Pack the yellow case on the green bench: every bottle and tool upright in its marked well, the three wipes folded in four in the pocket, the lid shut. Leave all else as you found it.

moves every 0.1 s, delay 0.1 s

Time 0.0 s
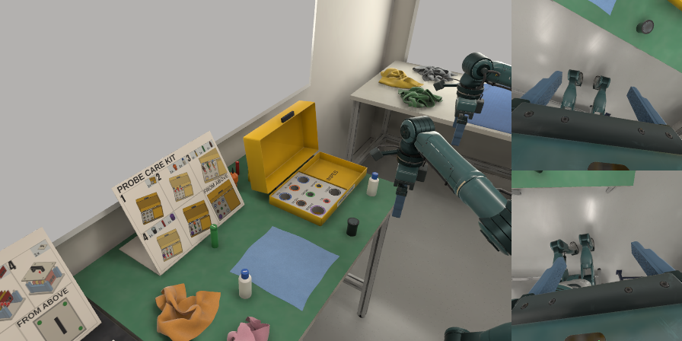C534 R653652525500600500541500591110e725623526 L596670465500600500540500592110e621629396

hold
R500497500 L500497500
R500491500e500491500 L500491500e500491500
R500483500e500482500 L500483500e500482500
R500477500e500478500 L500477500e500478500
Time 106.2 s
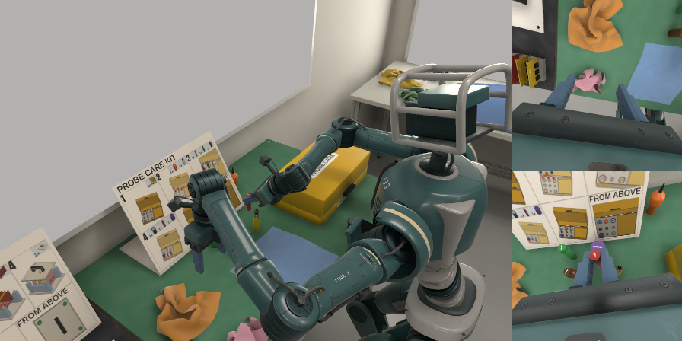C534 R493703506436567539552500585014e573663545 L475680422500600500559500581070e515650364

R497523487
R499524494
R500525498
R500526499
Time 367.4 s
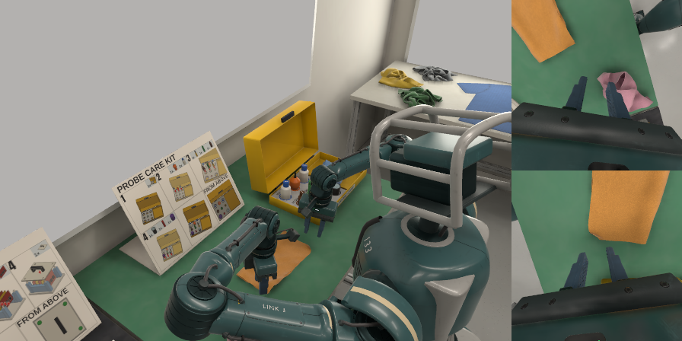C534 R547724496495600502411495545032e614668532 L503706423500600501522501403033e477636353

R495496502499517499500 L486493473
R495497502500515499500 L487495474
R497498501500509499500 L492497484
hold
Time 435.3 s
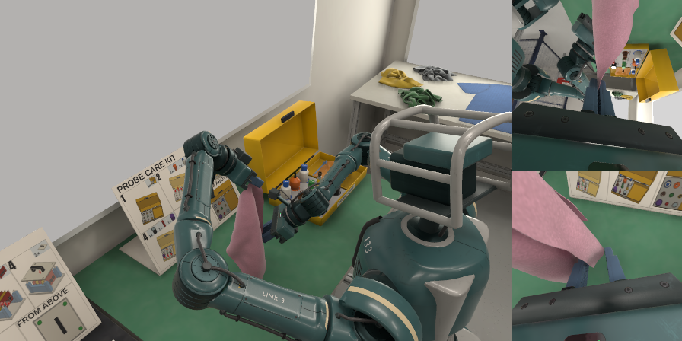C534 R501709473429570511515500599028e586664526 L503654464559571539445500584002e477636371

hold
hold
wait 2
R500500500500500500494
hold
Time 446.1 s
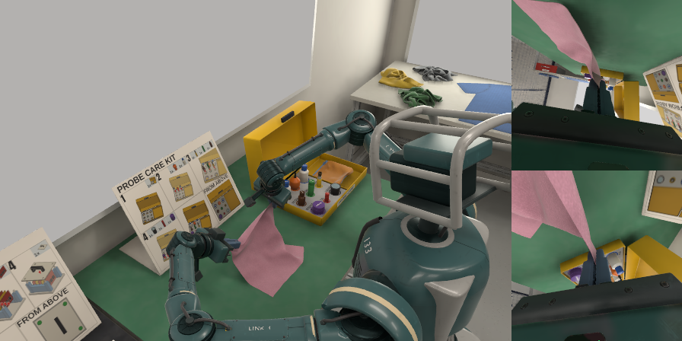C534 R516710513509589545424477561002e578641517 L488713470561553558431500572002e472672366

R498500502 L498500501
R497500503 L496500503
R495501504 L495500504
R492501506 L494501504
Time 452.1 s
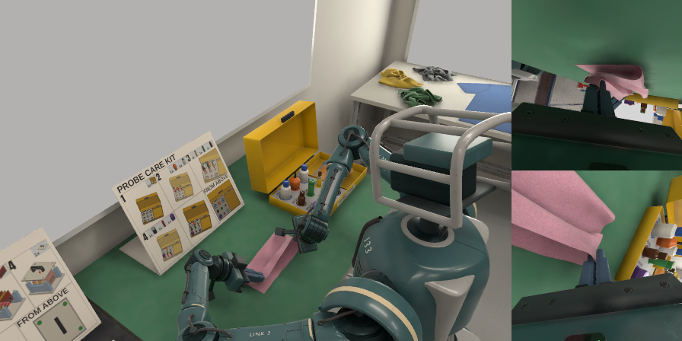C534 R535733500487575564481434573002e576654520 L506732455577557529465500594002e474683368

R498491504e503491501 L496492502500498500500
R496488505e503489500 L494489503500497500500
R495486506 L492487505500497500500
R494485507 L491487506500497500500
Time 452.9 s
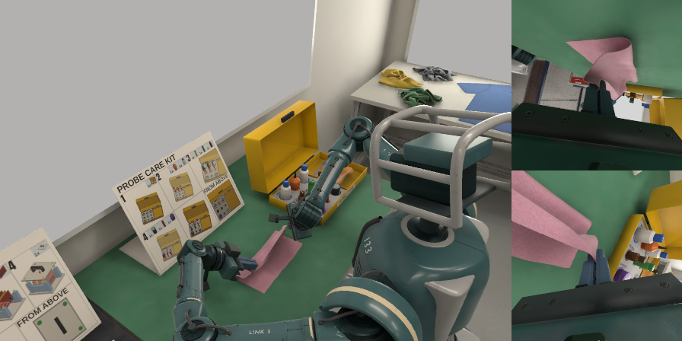C534 R529722504489576564479435573002e579647520 L500723460574556537456500590002e473679368

R486484511498497496500 L486487510500494500500
R485484512498496495500 L485487510500494500500
R485486512499496495500 L484488511500495499500e499492507
R484489513499497495500 L484491512500495499500
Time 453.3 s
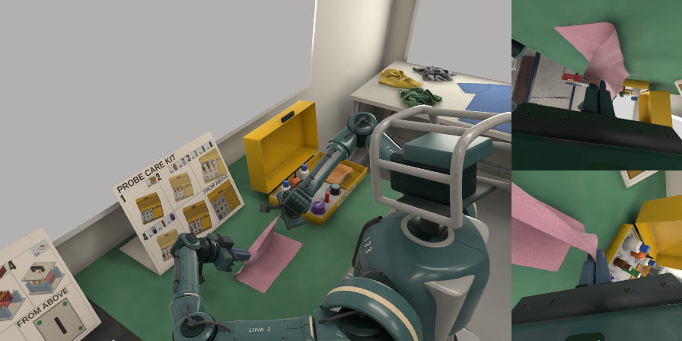C534 R523716509491578561471439573002e581643520 L494717465572555543449500586002e473677370

R483493513498497495500 L484495511500495500500
R481497514498497496500e496497497 L483498512500495500500
R480500515499497497500 L482500513500496500500
R479501516499497498500 L482502513500496500500
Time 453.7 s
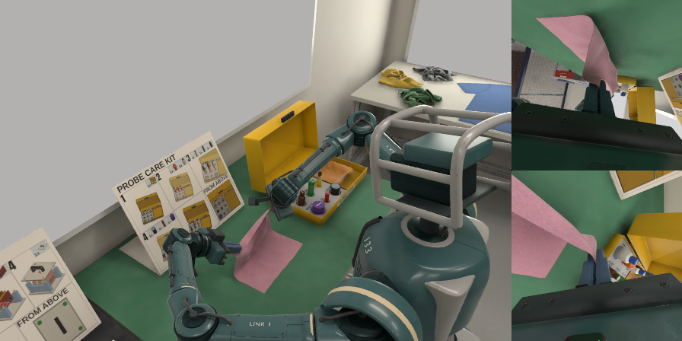C534 R515715515493580559464443574002e579643519 L487716470569555547444500583002e474676374

R480503515499497498500 L482503513500496500500
R483503512499498498500 L485504511500497501500
R487504509499498498500 L489505508500497501500
R493509505 L494508504
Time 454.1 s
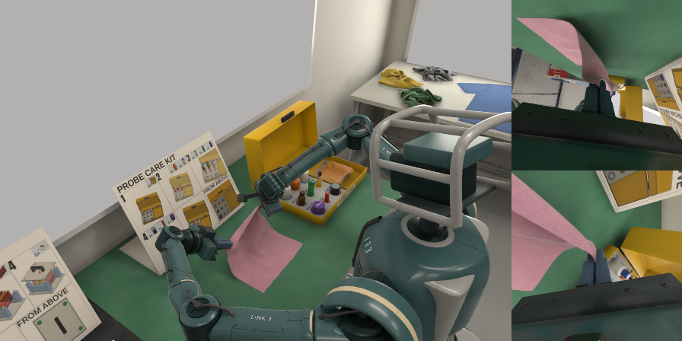C534 R508717520494581558460445573002e576645517 L481718475567555550440500580002e475677380

R498514502501500501500 L497511501
R501519500 L499515500
R502522499501500502500 L499517500
R502519499501501502500e495507498 L499515499
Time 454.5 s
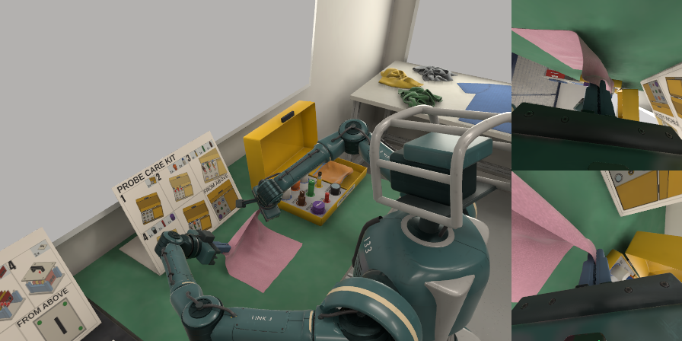C534 R508724520492580559461443572002e574650518 L480724475566555551439500580002e476681381

R503514498501502502500 L501511498500502500500
R504508496501502503500 L503507496500505500500
R507506495501502503500 L506505495499508500500
R510504494502503503500 L509503493499509500500
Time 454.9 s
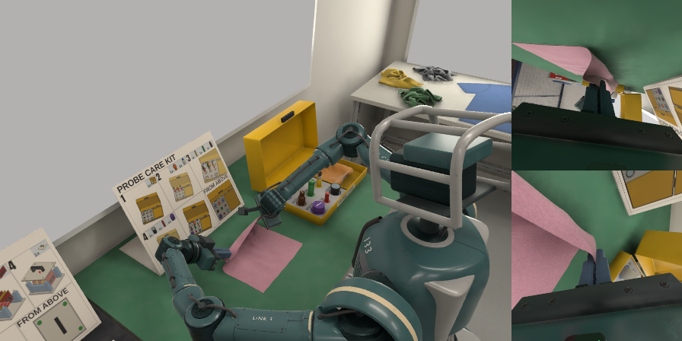C534 R510729518491579561466440573002e573651517 L482728474570555546445500584002e477683384

R512503492502503503500 L511503491500509500500e500497503
R513503491501503503500 L511503490500509500500
R513502492501503504500 L511502490500509500500
R513502492501502503500 L511502491499509501500
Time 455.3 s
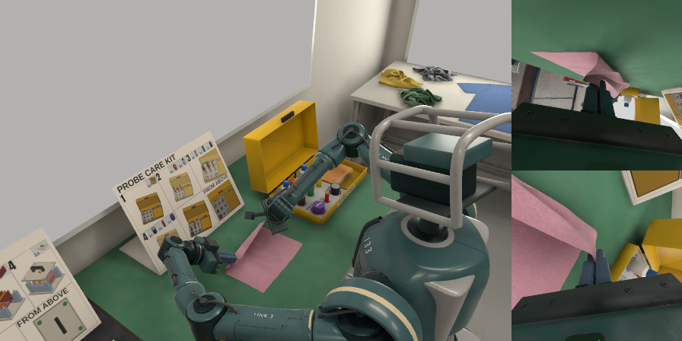C534 R515730515490577563472437572002e575652518 L487729470576554536457500590002e477682385

R512502493501502502500 L510502491499509501500
R510503493 L509502492500509500500
R510503493500501501500 L509503492500510500500
R510502494500502502500 L509502492499510500500
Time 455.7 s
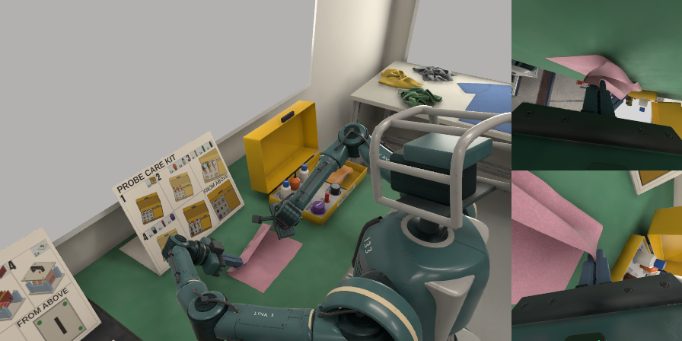C534 R520731511489576564475436572002e576652519 L491730466580555525470500595002e478683387

R510502494 L509502493499509500500
R510501494500501501500 L508502493500509500500
R510501494500501501500 L508502492500510500500
R509501494500502502500e500498500 L508501492499509500500
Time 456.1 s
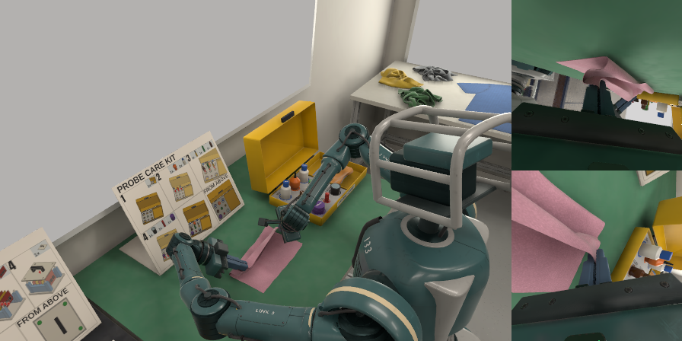C534 R524732508488576564478435573002e576653520 L495731463583554514484500599002e479683389

R509501495 L508501493499509500500
R507501496500501501500 L507501494500508501500
R506501497500501501500 L505502495500506501500
R504500498 L503501496499504500500
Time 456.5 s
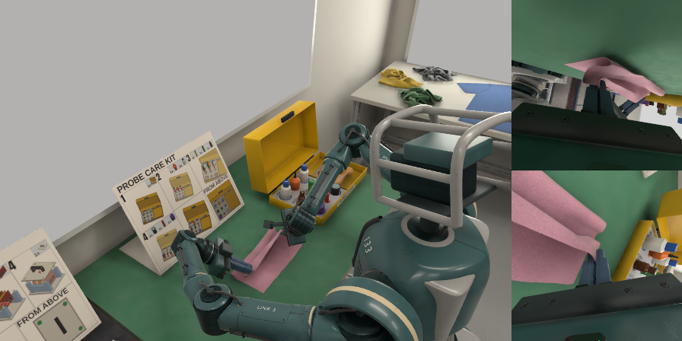C534 R527732505488576564480435573002e576653520 L498731461584555504495500600002e480683391

R503500499 L502500498499503500500
hold
L499500499
hold
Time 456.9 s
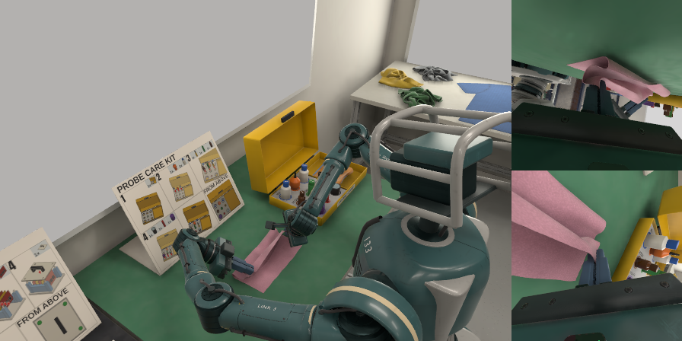C534 R528732505488576564481435573002e576653520 L499731460584555502498500600002e480683392

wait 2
L500501499500500500510
L500501498500500500515
L500501497
L502500496500499501512
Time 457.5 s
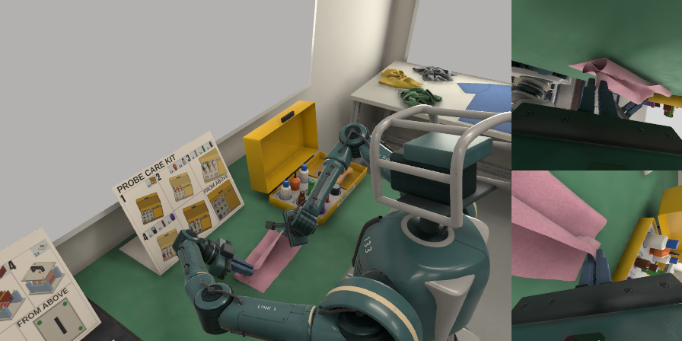C534 R528732505488575564481434573002e577653520 L499732460584555502498500600016e480683391

L502501494500498502500
L502501492500498503506
L503502491499498504500
L504502490499498504500
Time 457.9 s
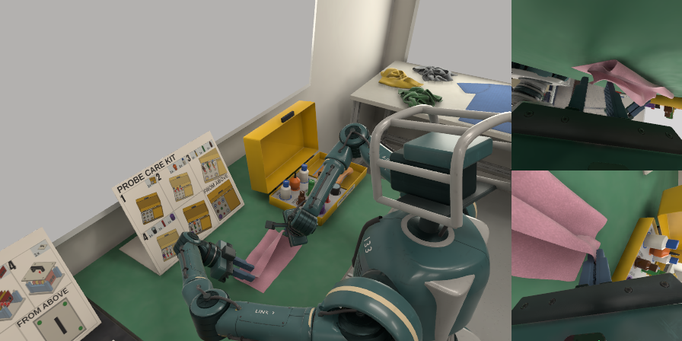C534 R528732505488576564481435573002e577653520 L500732457582558504495500600031e477682385

L504501489500497504500
L503501489500497503500e494494480
L503501489500498503500
L504501488500498504500
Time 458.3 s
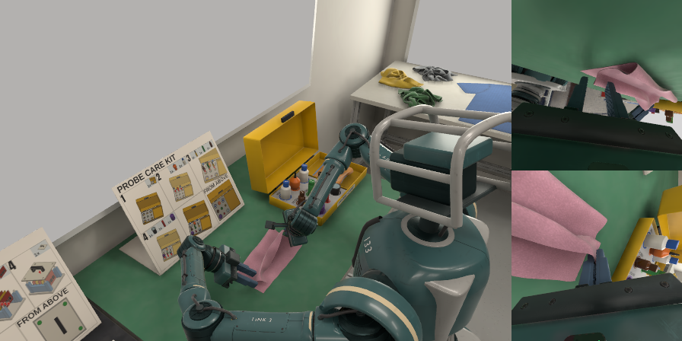C534 R528732505488576564481435573002e577653520 L501733452578562507491500600031e475680377

L504501488500498504500
L504500488499497503500
L503496488499496504500
L502491487500495506500
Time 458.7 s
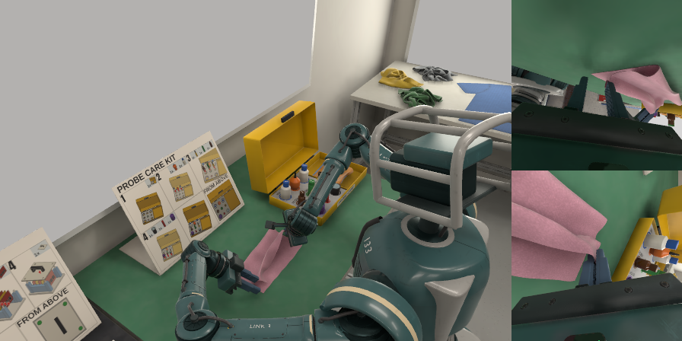C534 R528732505488576564481435573002e577653520 L503733447574567509487501599031e473678368

L500485486500493508500
L499481486500492509500
L499480487500492509500
L499481488500493508500
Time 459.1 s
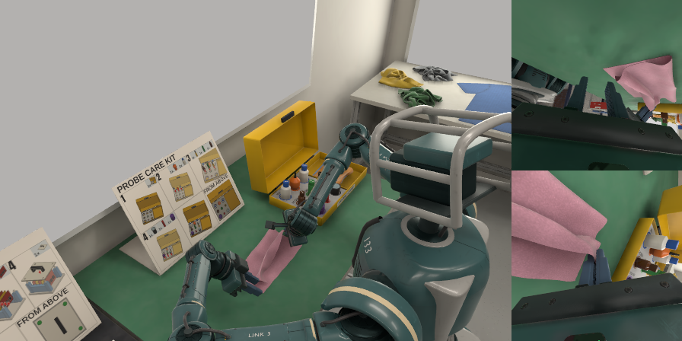C534 R528732505488576564481435573002e577653520 L503726441563575517476498597031e472671356

L498484490500494507500
L498487492500495506500e501484486
L499492494499496504500e501489490
L500495496499498502500
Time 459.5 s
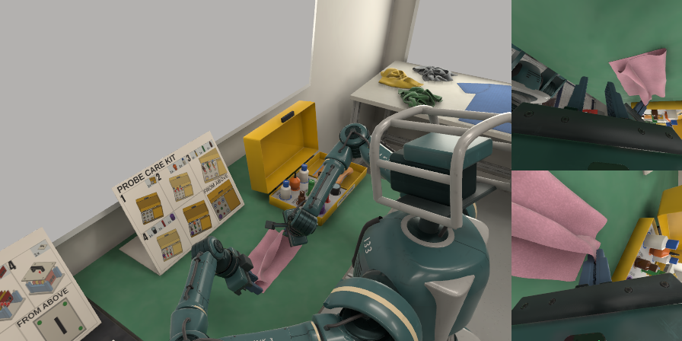C534 R528732505488576564481435573002e577653520 L503719437553582522468495595031e473665350

hold
L500499500500500500500
hold
hold
R501500500501501500500
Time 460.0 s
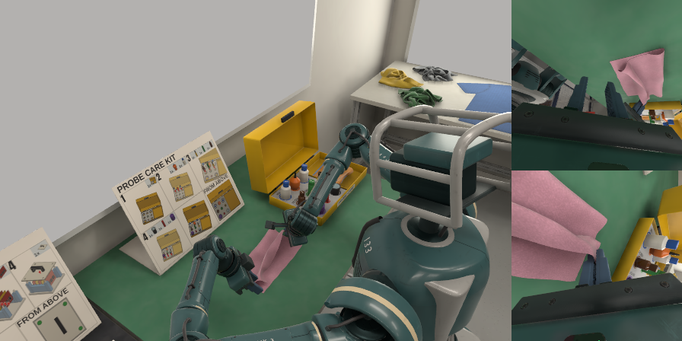C534 R528732505488576564481435573002e577653520 L503718436552582522467495594031e473665349

R501501499501501499500
R503502498500501498500
R504502498501502497500
R506503497501503496500
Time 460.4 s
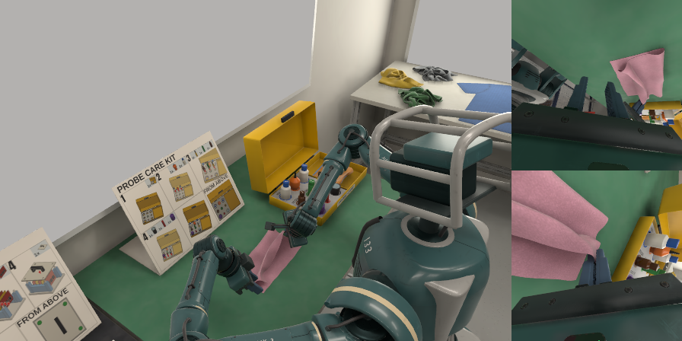C534 R529733505490575565480434573002e575654519 L503718436552582522467495594031e473665349

R507503495501503496500
R508503495502503496500
R509503495502503495500
R508502495501503496500
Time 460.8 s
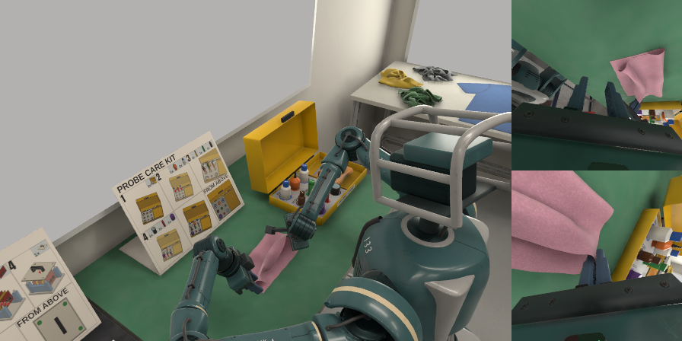C534 R532734503498574567479434572002e572655517 L503718436552582522467495594031e473665349

R508501495501502497500
R507501496501502497500
R506501497
R503501498500501499500
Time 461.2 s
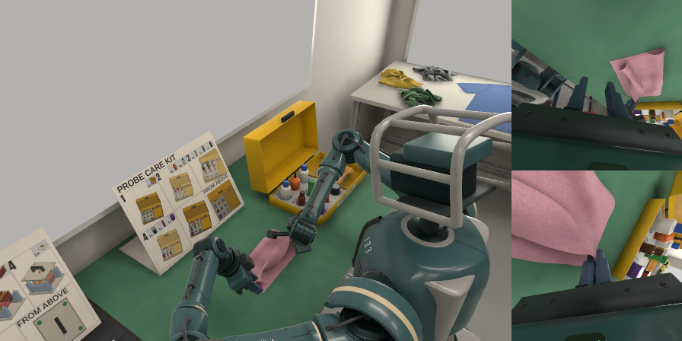C534 R535735501504573568478434572002e571656516 L503718436552582522467495594031e473665349

R502500499
hold
hold
hold
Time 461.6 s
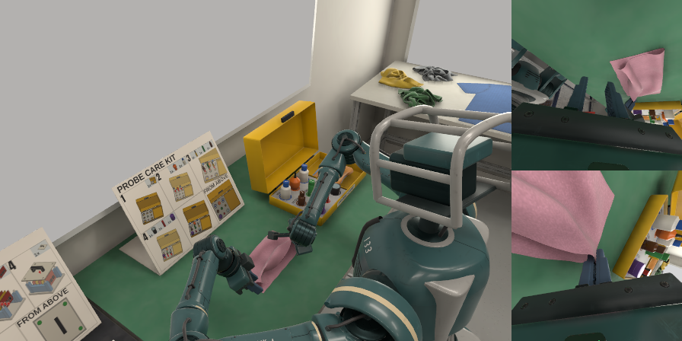C534 R536735500505573568478435572002e571656516 L503718436552582522467495594031e473665349

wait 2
R500499501501500500510
R500499502501500500506
R500498502500500500506
R500497502
R500497502500500500506
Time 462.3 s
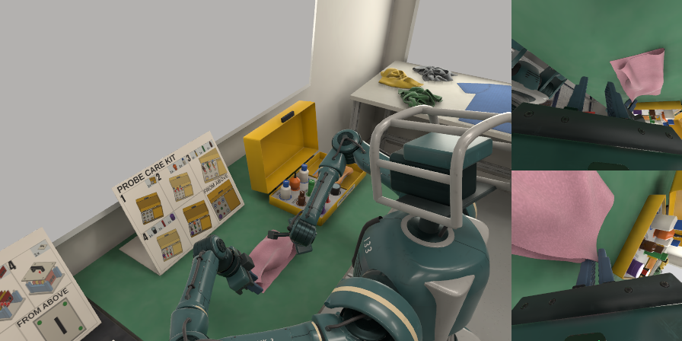C534 R536734501505573568478434572012e571656517 L503718436552582522467495594031e473665349

R501498503
R504498503
R508498502
R511499501
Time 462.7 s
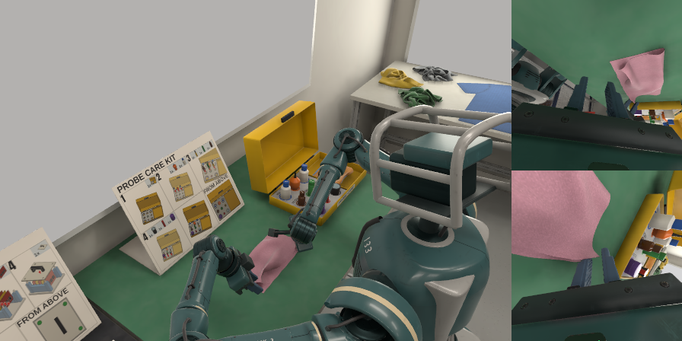C534 R537733502505573568478434572017e573655518 L503718436552582522467495594031e473665349

R511499501e505495503
R510499502500500500504
R510498502
R511496502498502501507
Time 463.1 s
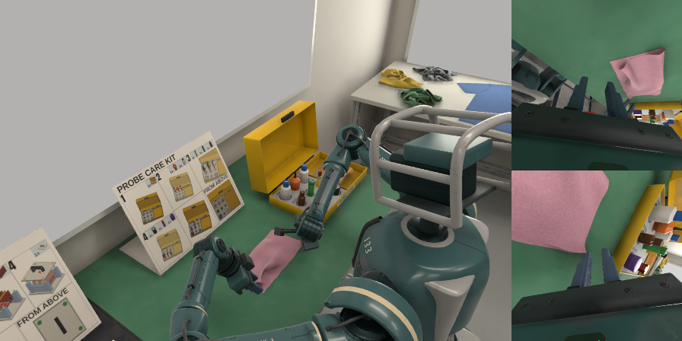C534 R542732503505573568478434572021e576654519 L503719436552582522467495594031e473665349

R511493503495505502500
R509490503493508503505
R506489502492510504500
R502490500491511505500
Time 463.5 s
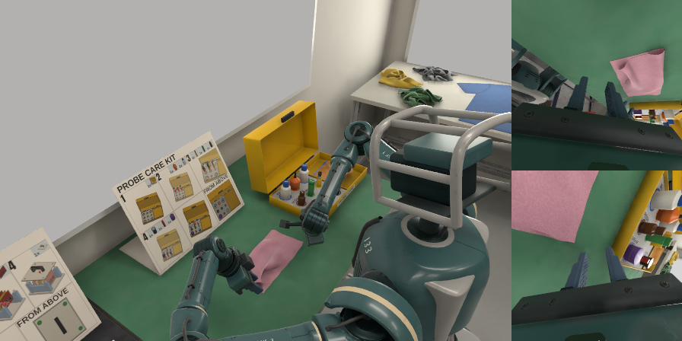C534 R546729504508578562487439578031e584651524 L503718436552582522467495594031e473665349

R498493499490511505500
R496494498490511505505
R495495497491511505500
R493495497491511505500
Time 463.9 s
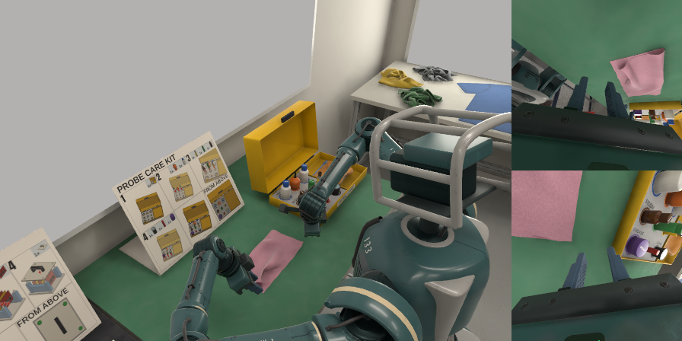C534 R545725503510587548506451587036e590651526 L503718436552582522467495594031e473665349

R493495497490511505500
R493495498491511505505
R492496498491510505500
R490497498490510505500
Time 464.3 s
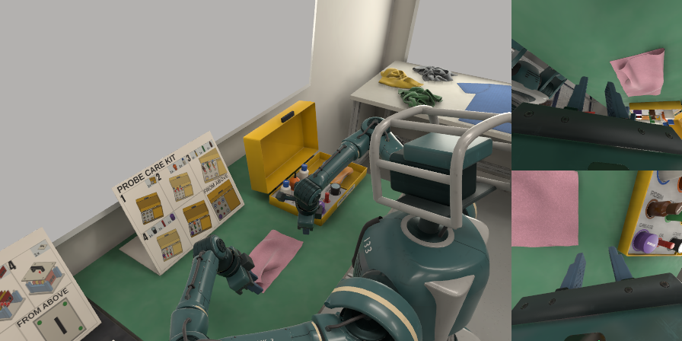C534 R542723502510594534524465590041e594652528 L503718436552582522467495594031e473665349

R489498498490511505500
R488499499491511505500
R486501500491511505500e503502501
R485502500491511505500
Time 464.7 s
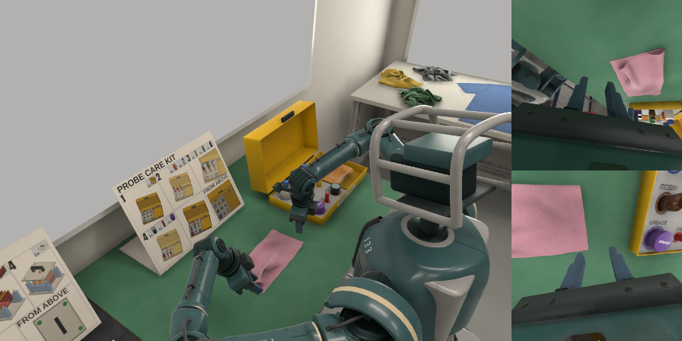C534 R537722502507598518541480589041e597653529 L503719436552582522467495594031e473665349

R484502500491510505500
R486502500492509504500
R489502500493507504500
R492502500495505503500
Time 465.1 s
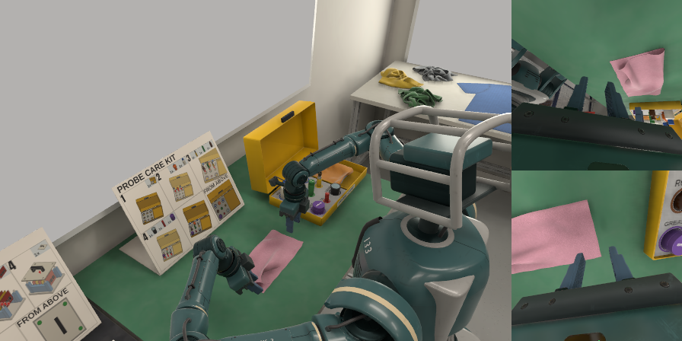C534 R531723502503600505556495583041e597656529 L503718436552582522467495594031e473665349

R494501501497504502500
R497501500
hold
R500500500
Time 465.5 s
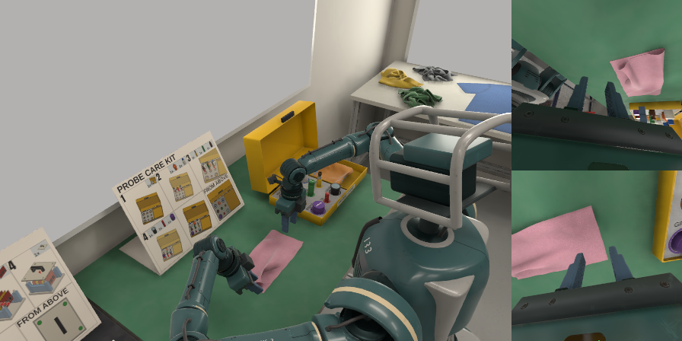C534 R529724502500600501559499580041e597657529 L503718436552582522467495594031e473665349

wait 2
L500501501500500501500
L502503502499499503496
L504505505497499505500
L505506508496499507488
